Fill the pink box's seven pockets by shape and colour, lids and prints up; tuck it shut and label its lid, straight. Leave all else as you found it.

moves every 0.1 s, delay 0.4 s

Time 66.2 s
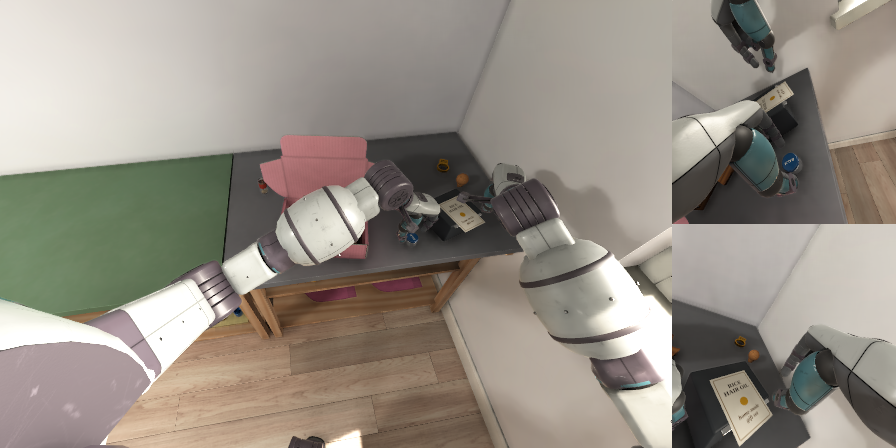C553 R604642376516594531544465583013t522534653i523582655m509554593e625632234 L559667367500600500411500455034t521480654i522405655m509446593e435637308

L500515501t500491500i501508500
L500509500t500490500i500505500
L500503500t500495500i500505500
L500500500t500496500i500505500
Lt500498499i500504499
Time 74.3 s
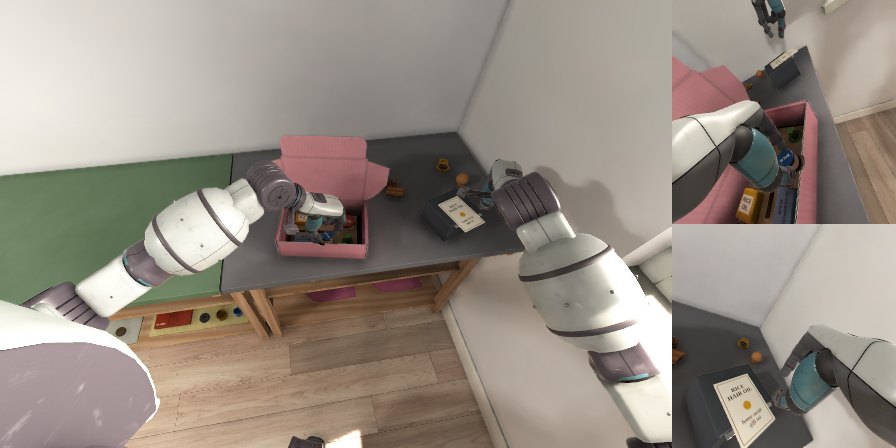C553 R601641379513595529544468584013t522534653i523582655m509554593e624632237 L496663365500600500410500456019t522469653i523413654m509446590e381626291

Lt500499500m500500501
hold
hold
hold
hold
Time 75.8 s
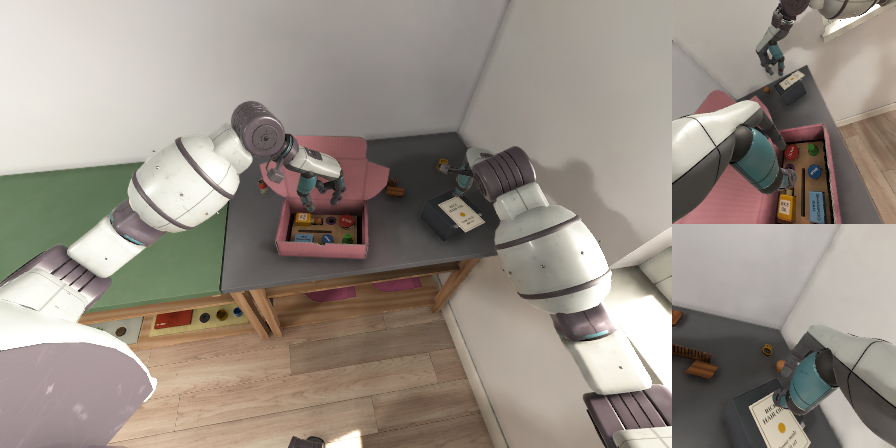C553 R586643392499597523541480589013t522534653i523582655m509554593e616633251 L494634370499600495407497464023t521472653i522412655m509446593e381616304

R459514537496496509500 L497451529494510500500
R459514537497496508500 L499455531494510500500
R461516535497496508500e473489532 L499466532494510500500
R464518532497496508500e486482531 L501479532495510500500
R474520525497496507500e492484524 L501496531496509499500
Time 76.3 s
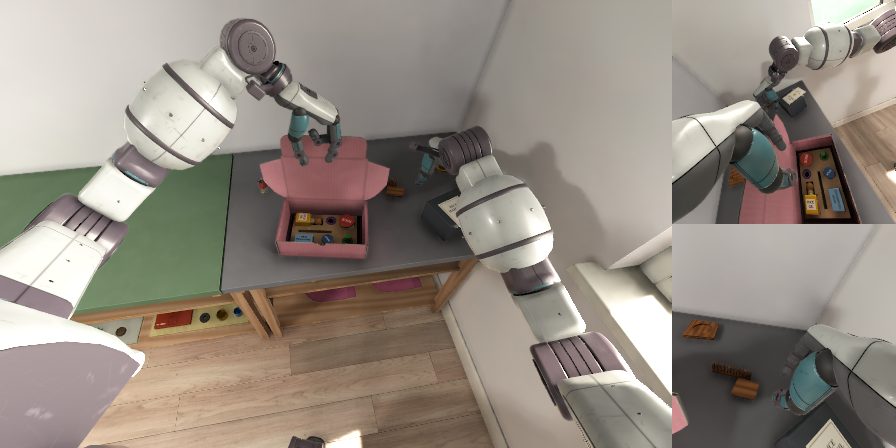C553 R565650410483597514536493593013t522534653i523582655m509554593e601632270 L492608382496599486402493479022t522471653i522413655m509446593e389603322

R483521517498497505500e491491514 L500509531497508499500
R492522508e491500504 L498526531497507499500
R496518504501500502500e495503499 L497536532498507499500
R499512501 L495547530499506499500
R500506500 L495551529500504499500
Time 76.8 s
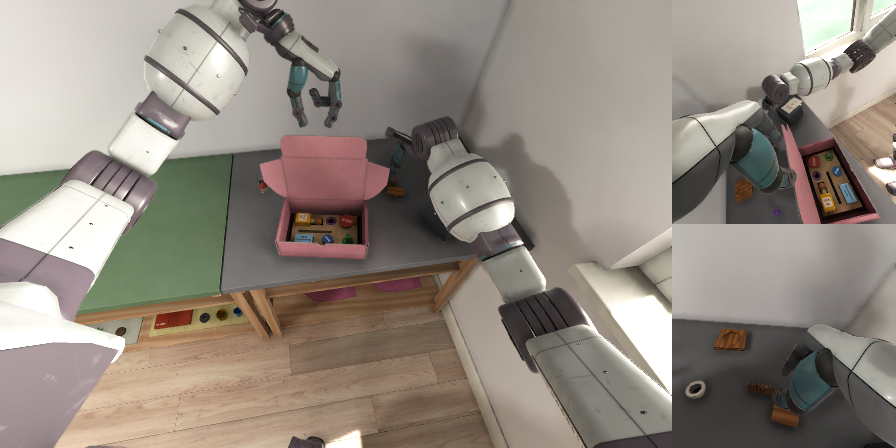C553 R547658425470595506529503596013t522534653i523582655m509554593e590625286 L492596397495597478400494497021t522471653i522413655m509446593e403592336

R501500500500500500500 L494552527501503499500
L494554524501503499500
L493555522500503499500
L493556522500503499500
L494555521501503499500
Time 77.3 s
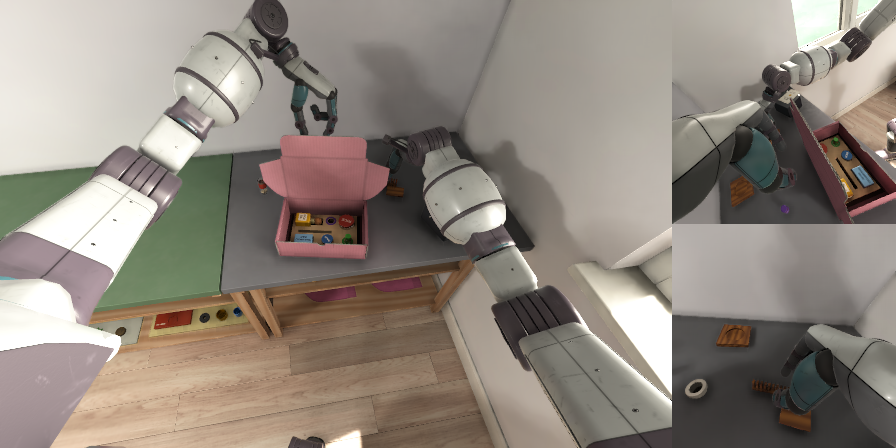C553 R545665427467594506529504596013t522534653i523582655m509554593e587625287 L490616413495597475400496507021t522471653i522413655m509446593e413593340

L495555520501503499500
L495553517501503500500
L496548513501503500500
L497538508501502500500
L499526505
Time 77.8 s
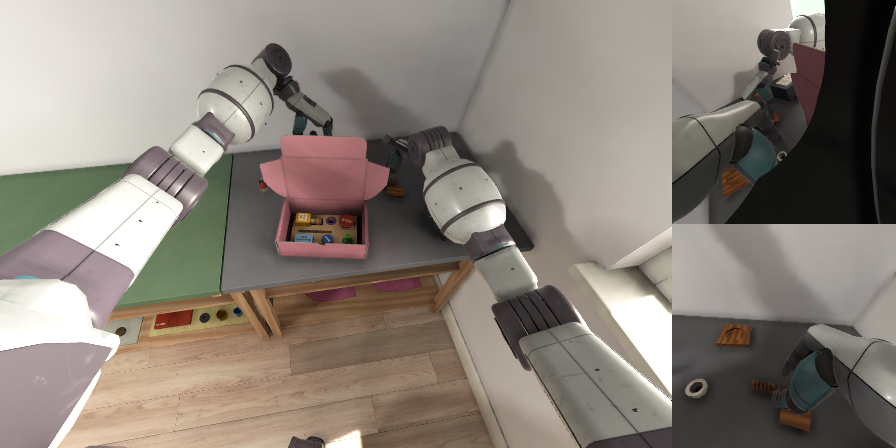C553 R546665427467594506529504596013t522534653i523582655m509554593e587625287 L487643424496596474401499512021t522471653i522413655m509446593e424595342

L499514502501501501500
hold
hold
hold
hold
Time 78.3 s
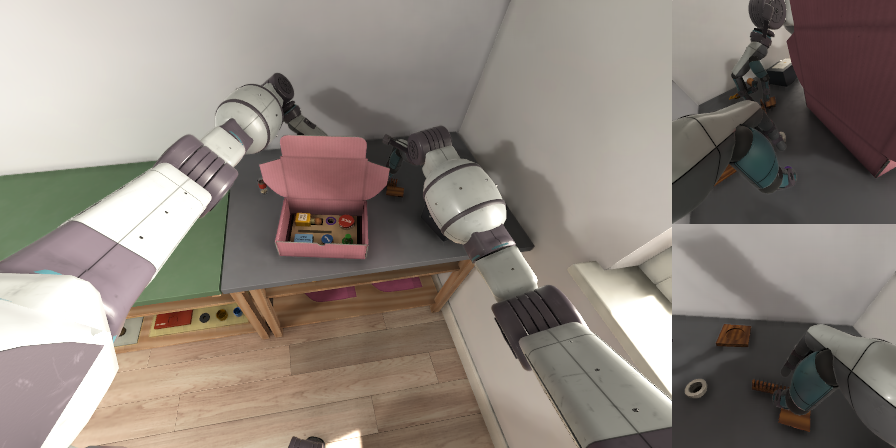C553 R545665427467594506529504596013t522534653i523582655m509554593e587625287 L486662428496596474401501516021t522471653i522413655m509446593e438592345

R500507501
R500513501500499500500t500502500i500499500
R500518500t500505500i500496500
R500515500
R501510500t500505500i501496500
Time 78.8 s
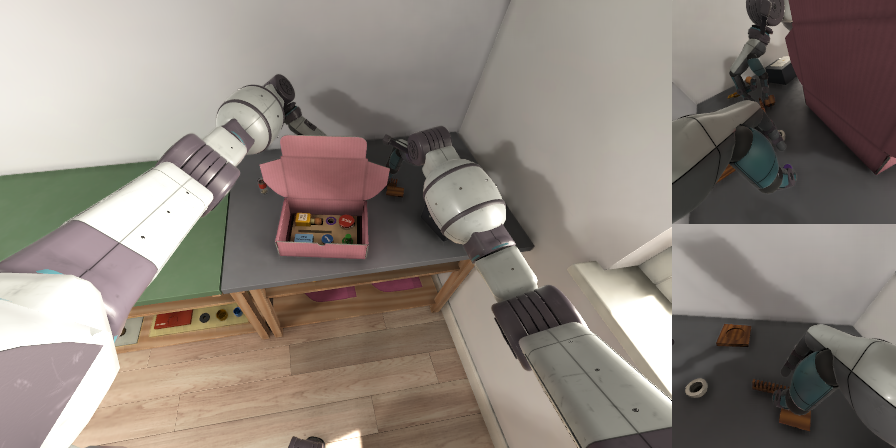C553 R546665427467594506529504596013t522534653i523582655m509554593e587625288 L486663429495597475401500517021t522471653i522413655m509446593e439591346

Rt500501500i500499500
Rt500504499i501496499m500500498
R500500500t500501500i500499500m499500500
Rt499504500i500497500
Ri500498501m500500501
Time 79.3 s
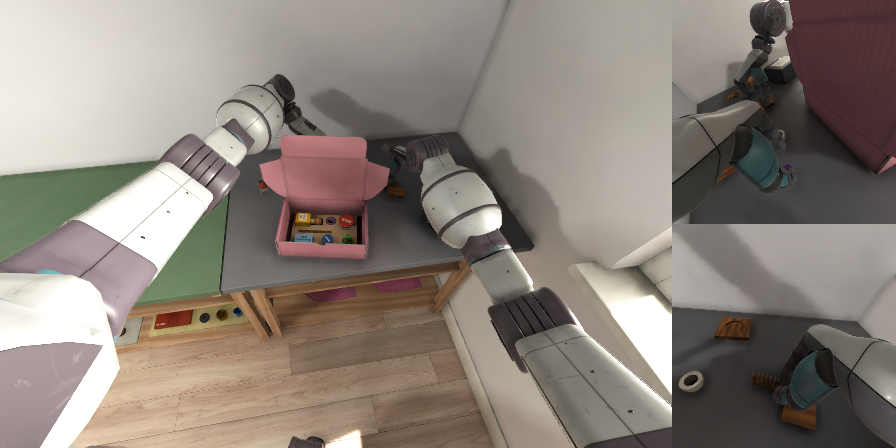C553 R546671427467594505528504596006t522540653i524577655m509554593e586626287 L486663429495597475401500517021t522471653i522413655m509446593e439591346

Rt500504500i500496500
Rt500504500i500496500
Rt500504500i500495500
Rt500504500i501496500
Rt500501500i500499500
Rt501504498i501496498m500500499
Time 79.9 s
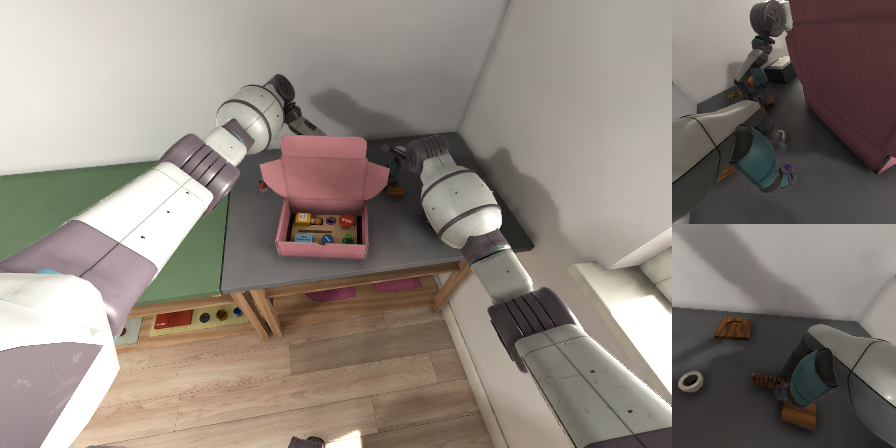C553 R546671427467594506528504596000t521545653i524573655m509554593e586626287 L486663429495597475401500517021t522471653i522413655m509446593e439591346

Rt501507497i501493497m500499496
Rt501509497i502491497
Rm500500496
Rm500500496
Rm500500496
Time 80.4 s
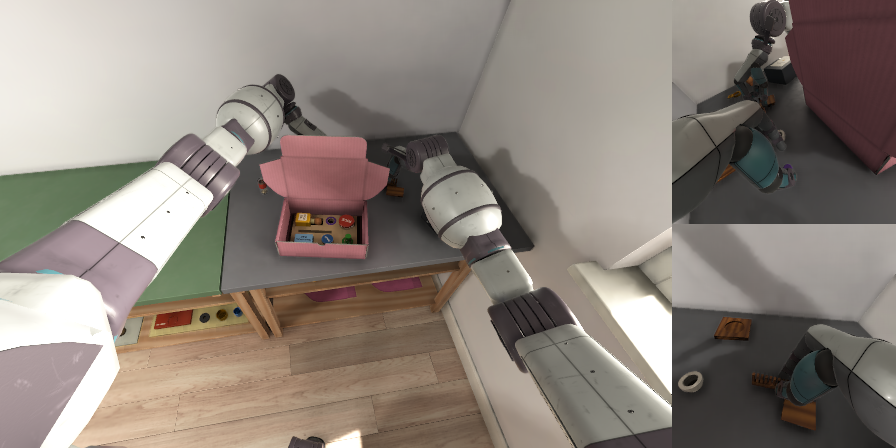C553 R546671427467594506528504596000t522547653i524570655m509554592e586626287 L486663429495597475401500517021t522471653i522413655m509446593e439591346

Rm500500496
hold
R500495500m500500496
R500486499
R502476497
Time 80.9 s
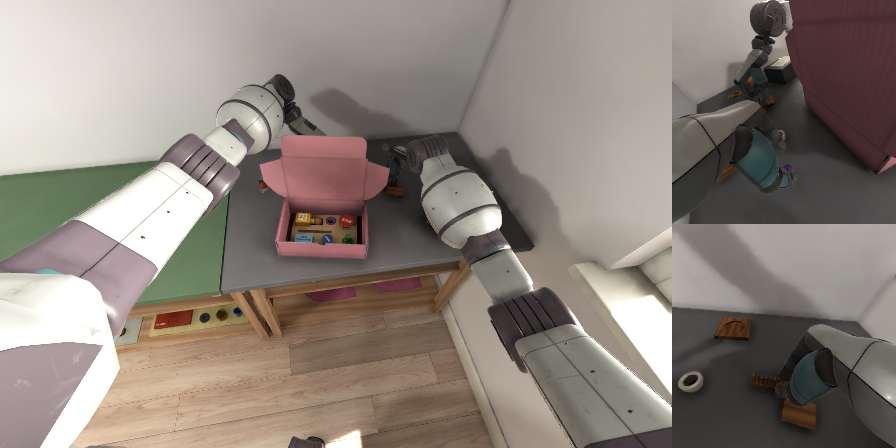C553 R546671427467594506528504596000t522548653i525570655m509554585e586626287 L486663429495597475401500517021t522471653i522413655m509446593e439591346

R504470492m500501498
R509469482
R514471471
R519475461500499500500m500501499
R521478454e535509466
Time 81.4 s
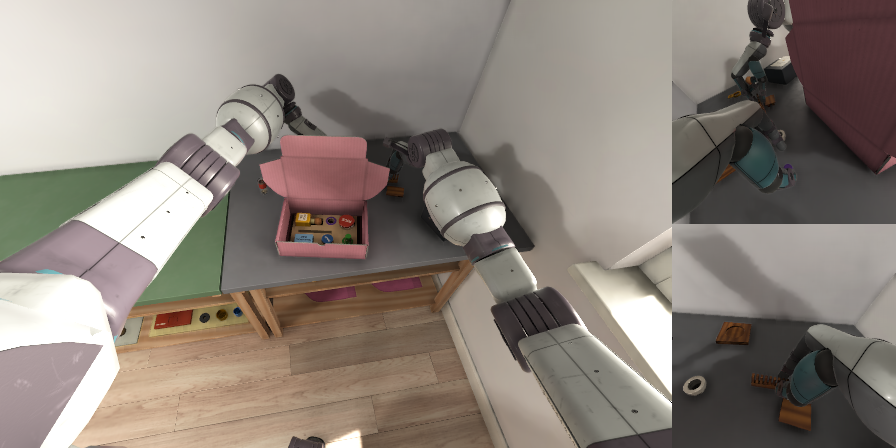C553 R546665426467594506528504596000t522548653i525570655m509554581e587625287 L486663429495597475401500517021t522471653i522413655m509446593e439591346

R522481449
R521483447500499501500
R516484446
R511483446500499500500
R503483447
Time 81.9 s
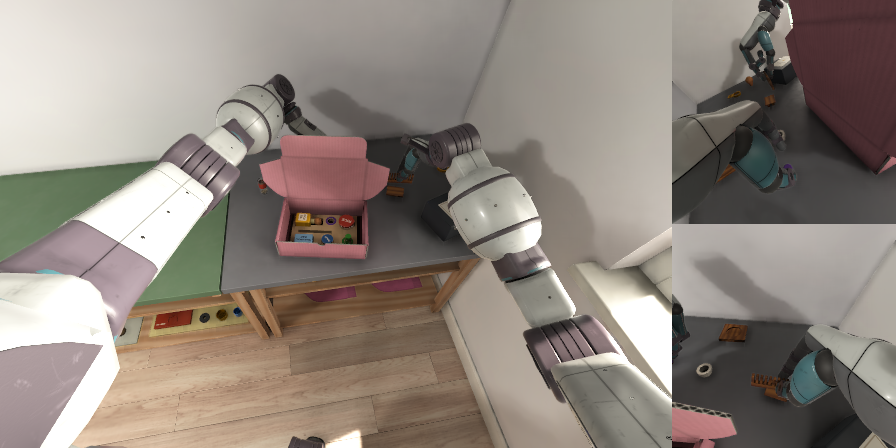C553 R554651409468594507527502596000t522548653i525570655m509556579e599629276 L486663429495597475401500517021t522471653i522413655m509446593e439591346

R494484451499499500500
R482486457
R472487464500499500500e501505487
R461489471500499500500
R452494477 L500500500
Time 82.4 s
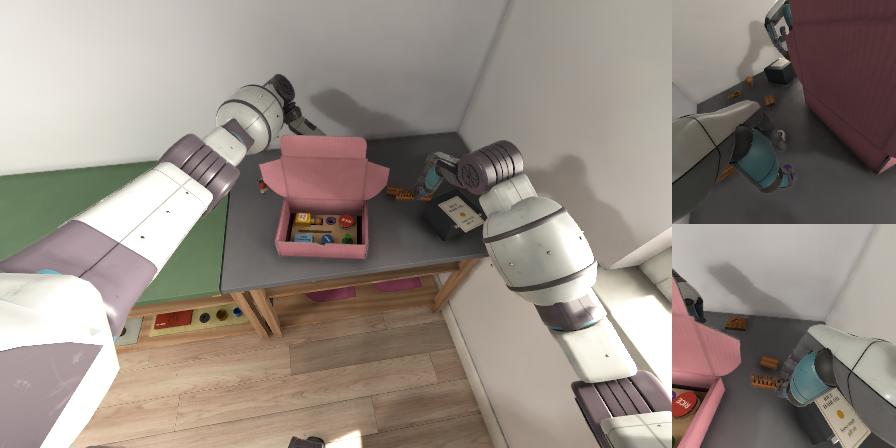C553 R559643383468594508527501596000t522548653i525570655m509556579e613633256 L486663429495597475401500517021t522471653i522413655m509446593e439591346

R445500484500499501500
R443505491
R443511498
R444516503500500500500t502507498i500492497
R446521506501500500500e464511512
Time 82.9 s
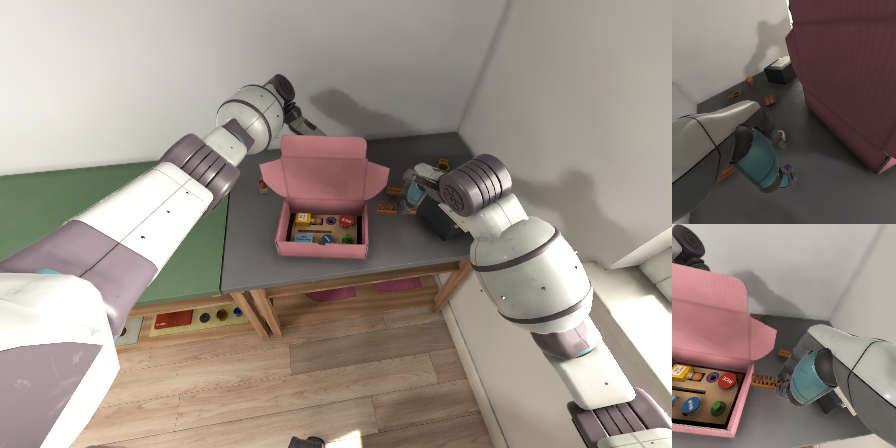C553 R541638367468594508526500597000t522548653i525570655m509556579e611637250 L486663429495597475401500517021t522471653i522413655m509446593e439591346

R448523508e465510510
R450525510e465509509
R450527512502500501500e463509507
R455529512e467508505
R462529510e472507502
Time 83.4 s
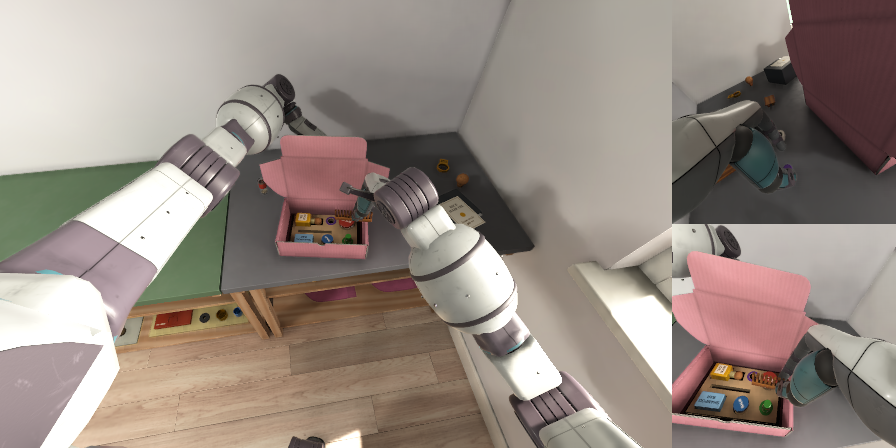C553 R514645368468594509525500597000t522548653i524569654m509556579e593643256 L486663428495597475401500517021t522471653i522413655m509446593e439592346

R474527507e480505499 L500500500
R486523503e490504496
R496517501
R500508500
hold
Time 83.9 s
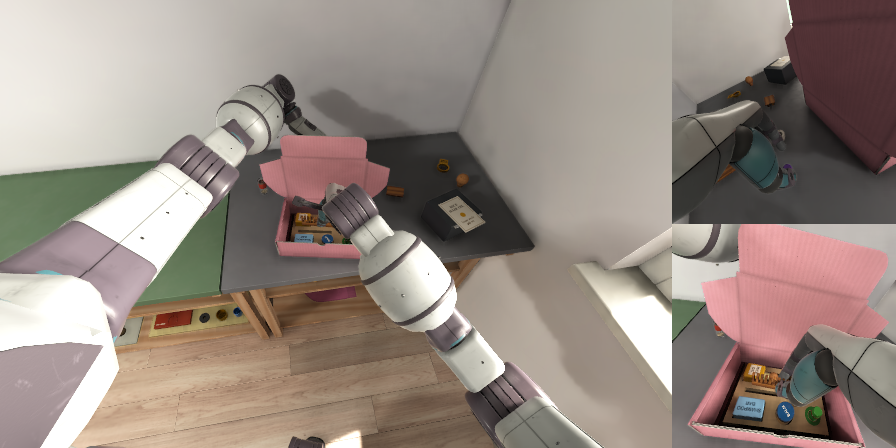C553 R491659373467594510525499597000t522548653i524569654m509556579e577647260 L486663428495597475401500517021t522471653i522413655m509446593e439592345

hold
hold
R500502502500497499500
R500504503500495498500
R501504503500496498500
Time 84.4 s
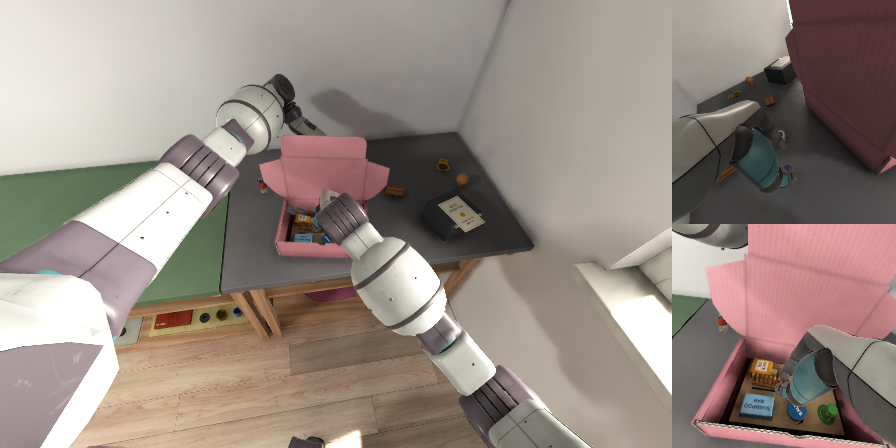C553 R489664374467594510525498597000t522548653i524569654m509556579e574649259 L486663429495597475401500517021t522471653i522413655m509446593e438592346

R500504501
hold
R499502499
R500502500
R500504500
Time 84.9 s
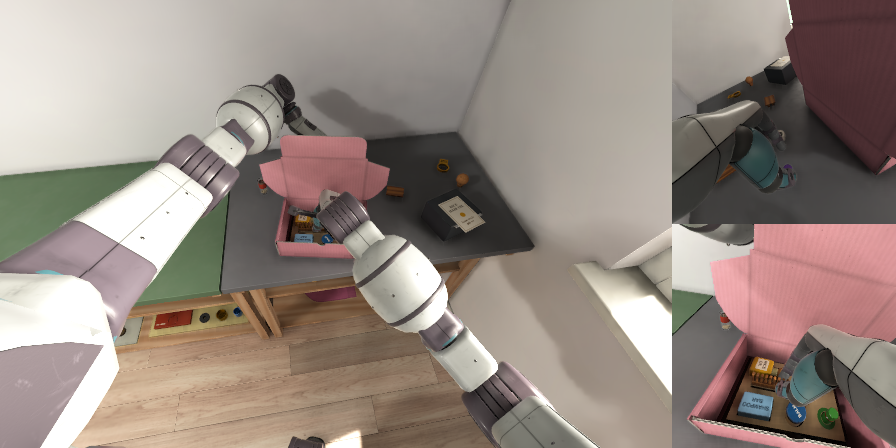C553 R489665375469595509521498598000t522548653i524569654m509556579e575648260 L486663428495597475401500517021t522471653i522413655m509446593e438592345

R500506500
R500507500
hold
hold
hold
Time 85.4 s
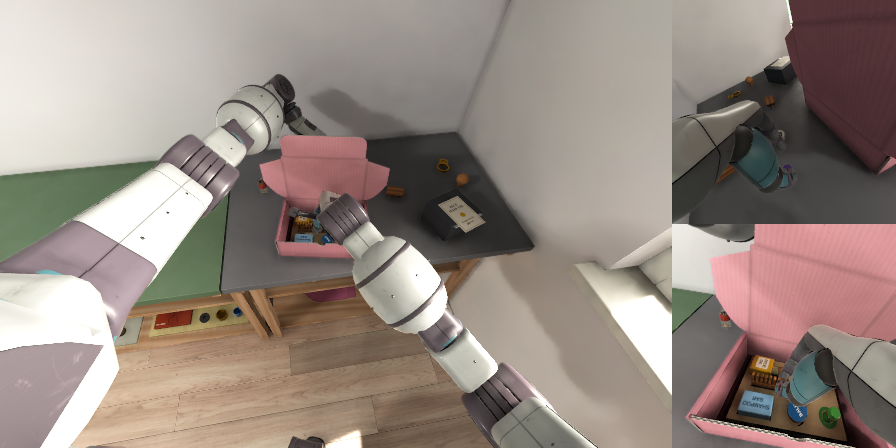C553 R489667375468594509521498598000t522548653i524569654m509556579e575648260 L486663428495597475401500517021t522471653i522413655m509446593e438592346

hold
hold
R500501500
R500498500
R500495501
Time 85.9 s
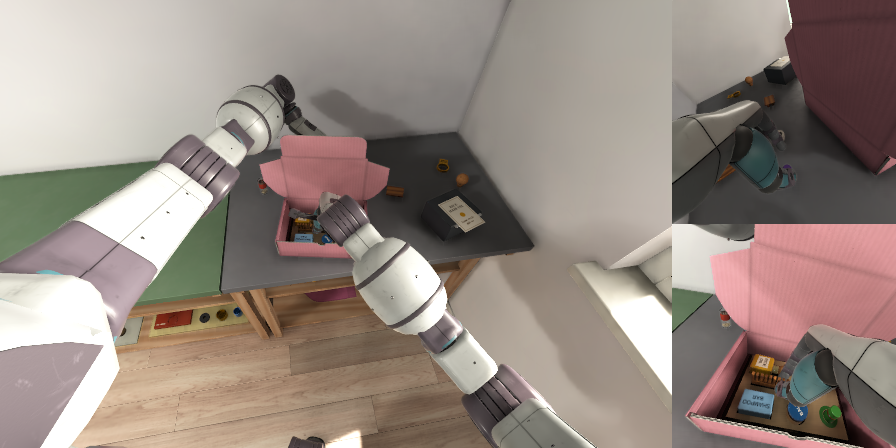C553 R489667375468594509521497598000t522547653i525569654m509556579e575648259 L486663428495597475401500517021t522471653i522413655m509446593e439592346

R500493501t501509497i501494498
hold
hold
hold
R500500500
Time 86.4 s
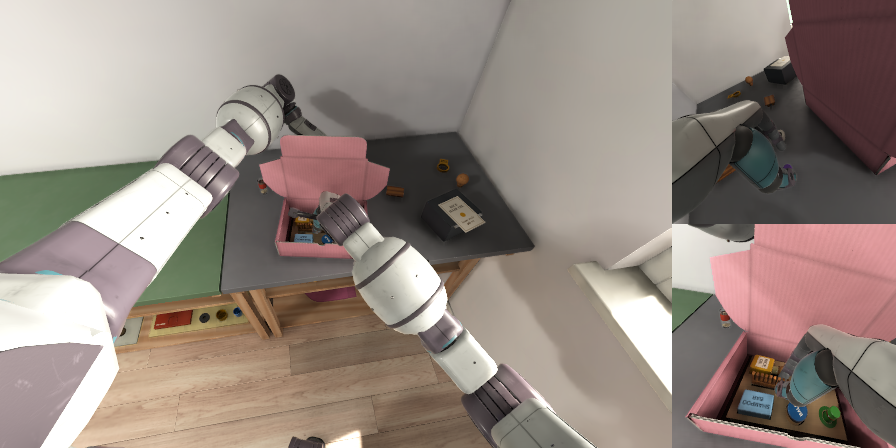C553 R489666374468594509521498598000t522547653i525569654m509556579e575648259 L486663428495597475401500517021t522471653i522413655m509446593e438592345

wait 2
R500501499499499499500
R500502499
R500502500499499500500
R500504500
R500504500
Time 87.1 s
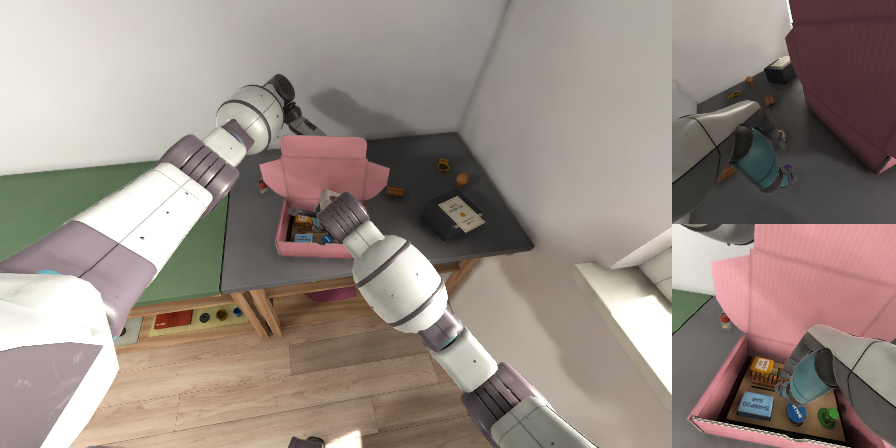C553 R489665375468594509521498598000t522548653i525569654m509556579e575648260 L486663428495597475401500517021t522471653i522413655m509446593e438592345

R500506499
R500506500
R500506500
hold
hold
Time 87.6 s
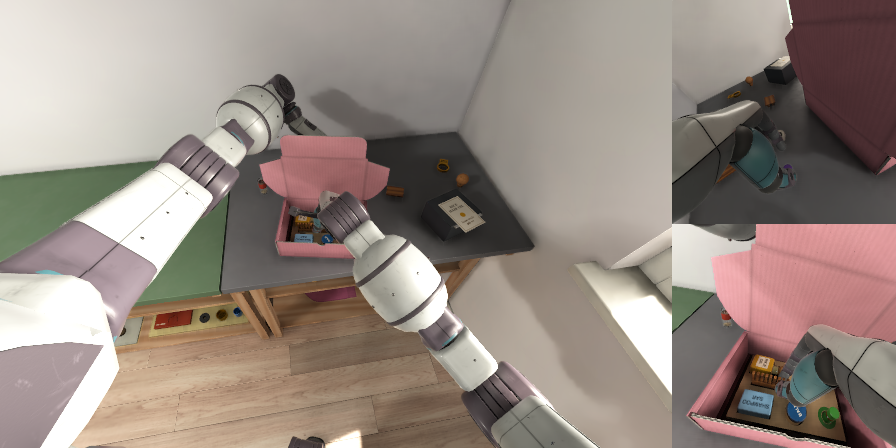C553 R489667374469595507519499598000t522548653i525569654m509556579e575648260 L486663428495597475401500517021t522471653i522413655m509446593e438592345

hold
R500501500
R500503500
R500504500
R500504500t500506498i501494498
Rt500502499i500498499
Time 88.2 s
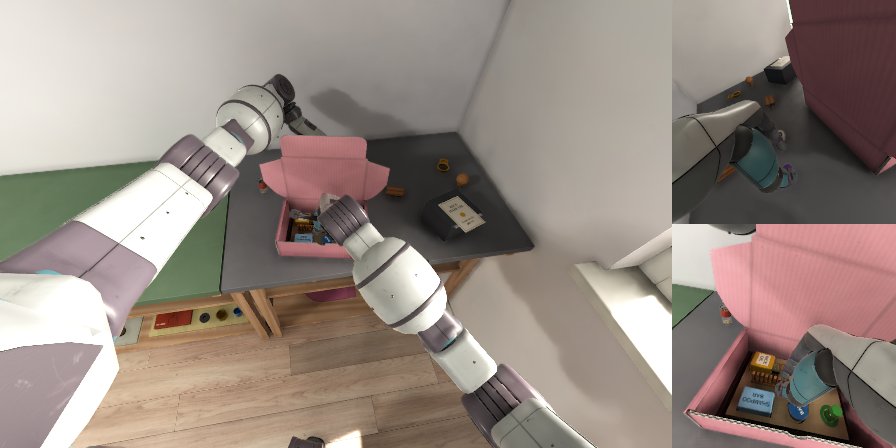C553 R489669374469595507519499598000t522548653i525570654m509556579e575648259 L486663428495597475401500517021t522471653i522413655m509446593e438592346

Rt500499500i500501500
hold
Rt500499500i500501500
Rt500498500
Rt500496500i500503499
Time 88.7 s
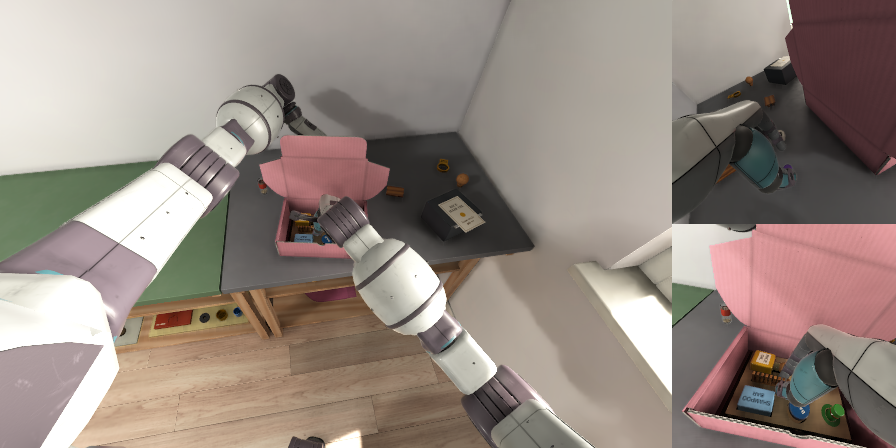C553 R489670374469595507519499598000t522547653i524570654m509556579e575648259 L486663428495597475401500517021t522471653i522413655m509446593e438592346

Rt500494501i499504500
Rt500494501
Rt500494501i500501500
Rt500494501i500499500
Rt500494501
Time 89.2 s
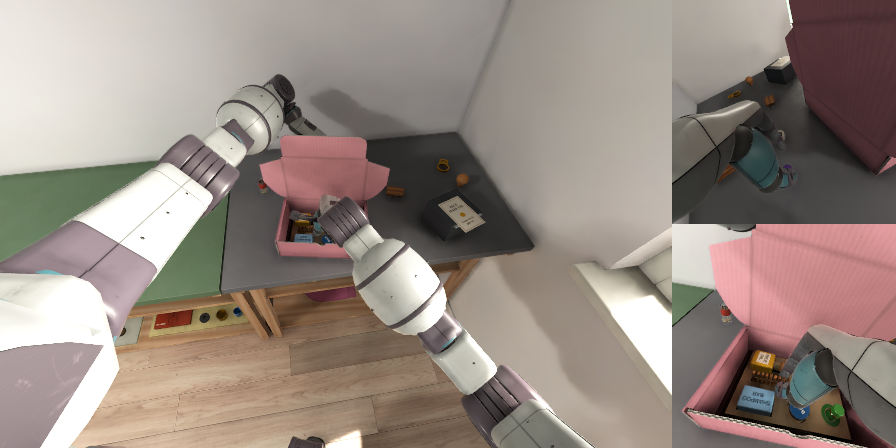C553 R489670374469595507519499598000t522546652i524572654m509556579e575648259 L486663428495597475401500517021t522471653i522413655m509446593e438592346

hold
hold
R499493499t500495501e503497504 L500496500499498499500
R501484499500500499500 L499493501499495499500
R505476500501499498500 L498492501498490499500
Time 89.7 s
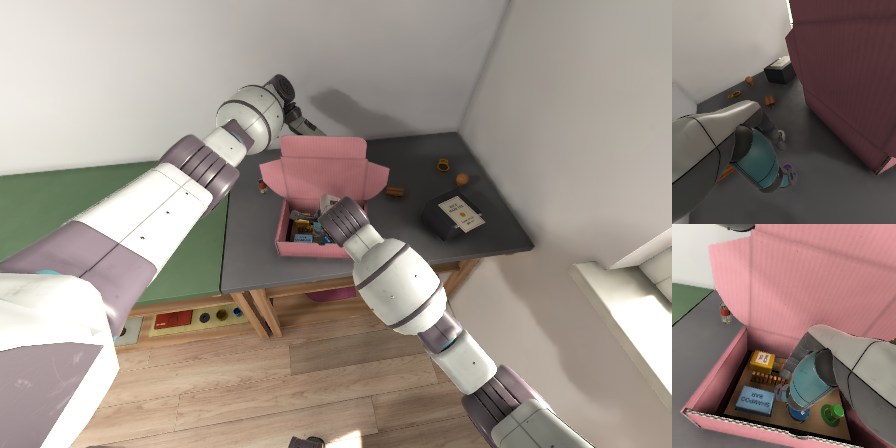C553 R489670374469595507519499598002t522543652i524575654m509556579e575648259 L486663428495597475401500517021t522471653i522413655m509446593e438592346

R511475499501498496500t500498500i500502500m500500502 L497494501497487499500
R523476498501498495500t500496500i499506500m500497505 L497496501496484498500
R535477499501498494500t500495500i499508500m500499508 L497494502496481498500
R545479498501497493500m500500505e535487503 L496496502495480498500e473515486
R548481497501497492500m500500503e539486501 L497497501495480497500
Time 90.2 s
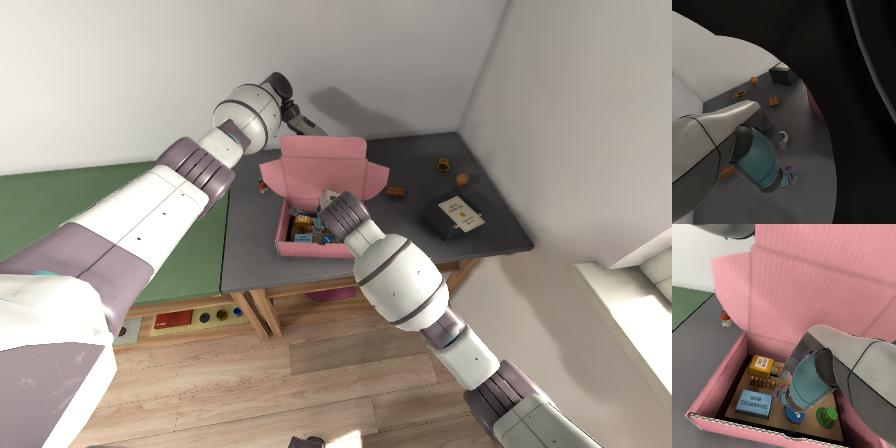C553 R490665374470595508519498598006t522538653i524575654m509556579e576647261 L486661429498596473400500510021t522471653i522413655m509446593e435593345

R550480498502497492500m500500503e539485499 L496496502496480497500
R549480498502497492500e538484496 L496496501496480497500
R549479499502497493500m500500503e537483496 L496497501496480498500
R548478502502498493500m500500503e536482497 L496496501495480498500
R547478506502498493500 L496498500495481498500
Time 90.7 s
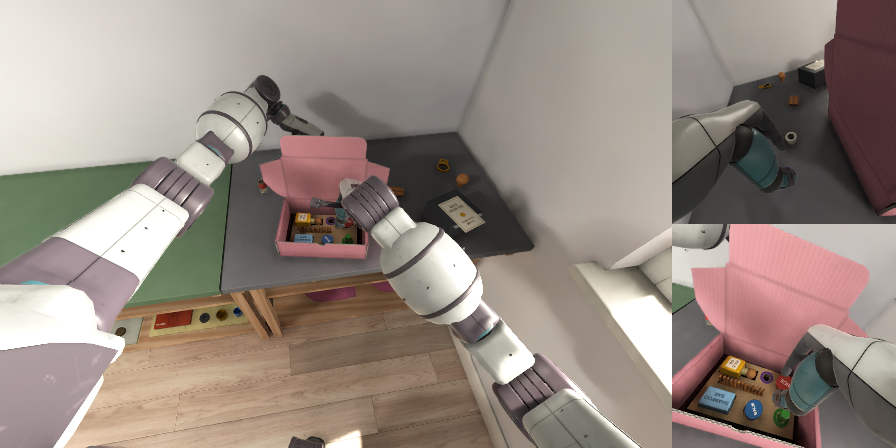C553 R508654373480598509514494599015t522533653i523583654m509554586e590642262 L485658429510594466402503479021t522471653i522413655m509446593e424600339

R545478510503498493500m500500503 L496498501496481497500
R539480513503499494500m500501502 L496499501496481497500
R531487512502499495500 L497503500496482498500
R522495510502499496500 L497509500497485498500
R514503507502499497500 L499512501498489499500
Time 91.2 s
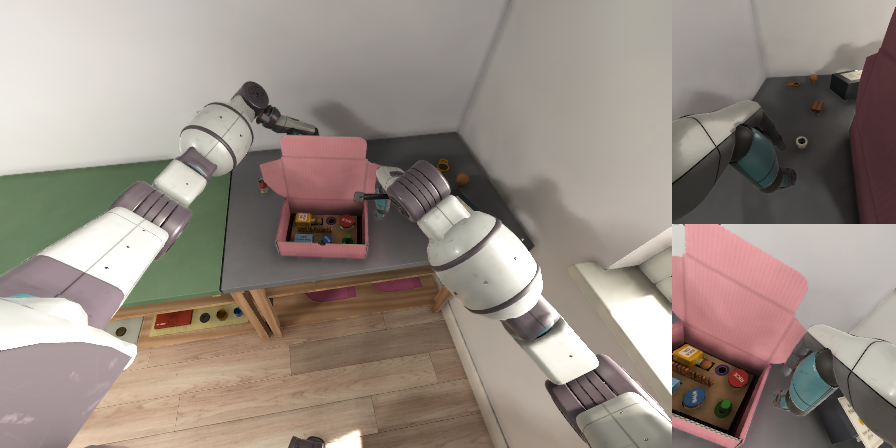C553 R533643374492599513509488599015t522533653i523583654m509554591e608634261 L483656430524590464415502447021t522471653i522413655m509446593e413607331

R507512503501500498500 L499517500498493499500
R503514502 L500518500499496500500
R501510501 L499513500500498500500
L500505500
R500500500
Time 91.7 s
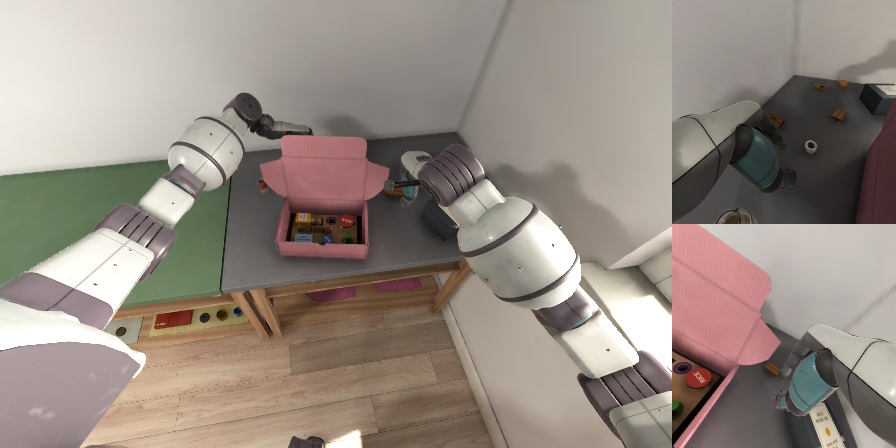C553 R548638379500599517506483598015t522533653i523583654m509554593e616628260 L483658430537587468433500425021t522471653i522413655m509446593e407613324

hold
hold
hold
L501507499500500499500
L501513499t500498500i500503500
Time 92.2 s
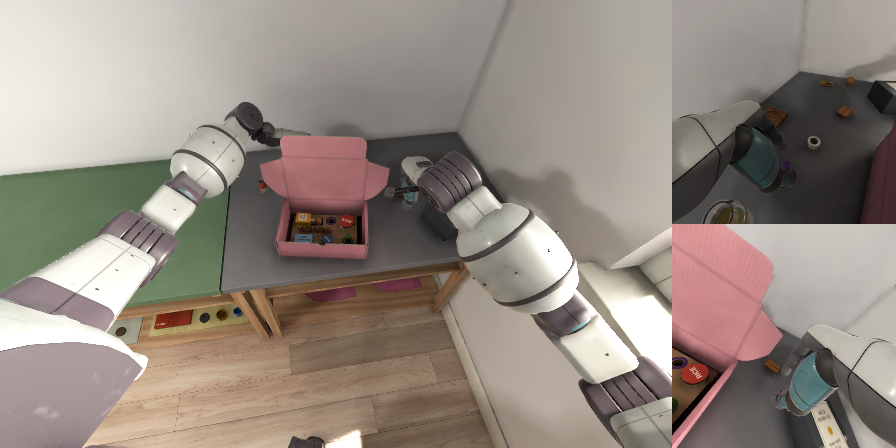C553 R549641379501599517506483598015t522533653i523583654m509554593e616629259 L483663430538587468436500423021t522471653i522413655m509446593e407615322

L501518498t500494500i501506500
L500515500t500491500i501509500
L500510500i501506500
Li501506500
Lt499496500
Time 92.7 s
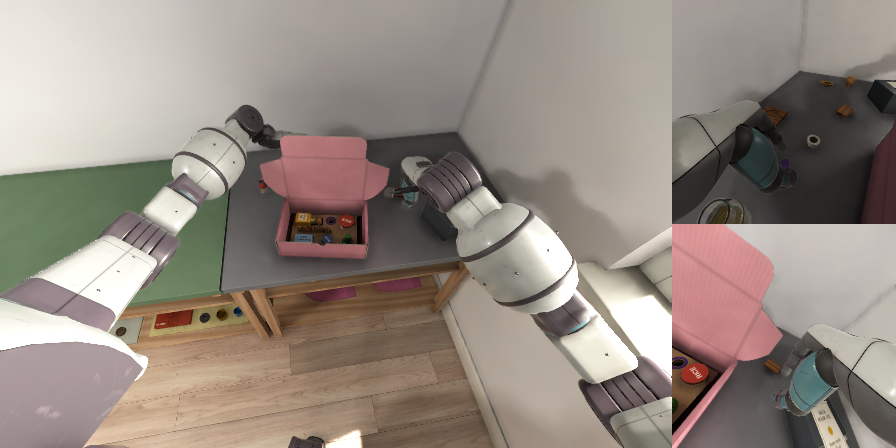C553 R549642379501599517506483598015t522533653i523583654m509554593e616629259 L483666430539586468436500423021t522471653i522414655m509446593e408616322

Lt500497499i500504499m500500499
Lt500499500i500502500m499500500
hold
Lt500496499i500503499m500500499
Lt501492498i501507498m501500496
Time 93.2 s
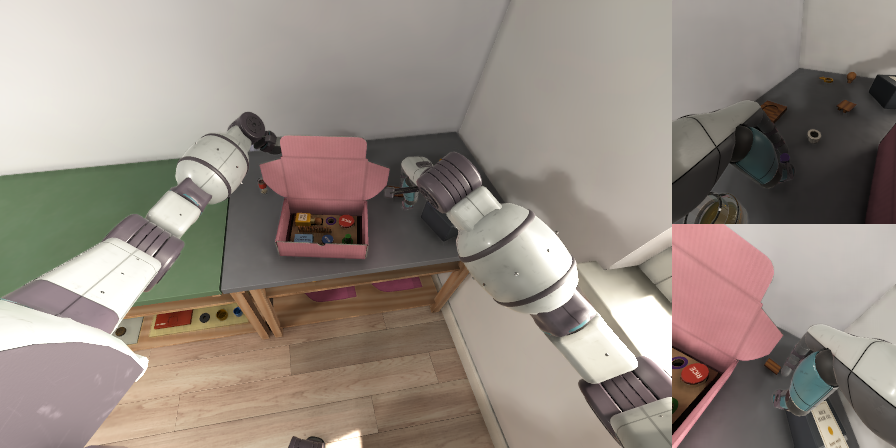C553 R549642379501599517506483598015t522533653i523583654m509554593e616629259 L483670430539586468436500423006t522462654i524424655m509446593e409617322

Lt501490497i501509497
Lm500500496
Lm500500496
Lm500500496
Lm500500496
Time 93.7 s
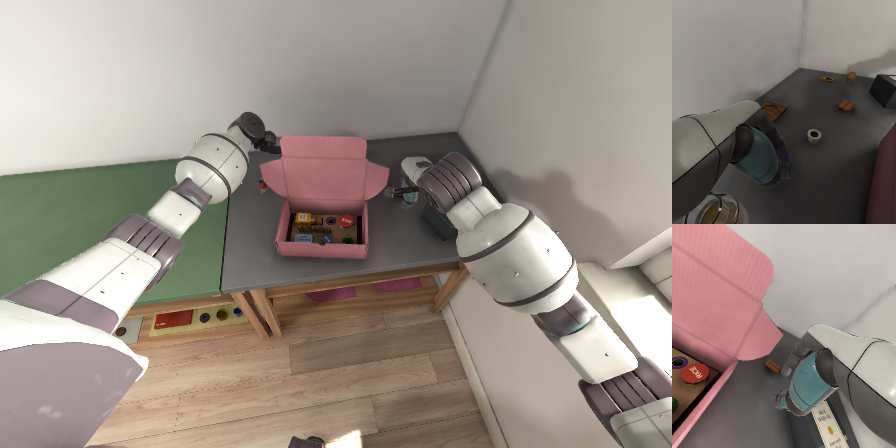C553 R549642379501599517506483598015t522533653i523583654m509554593e616629259 L483670430539586468436500423003t521460653i524426655m508446591e409617322

Lm500500496
hold
L500495500m500500496
L499486500
L497475499500498499500
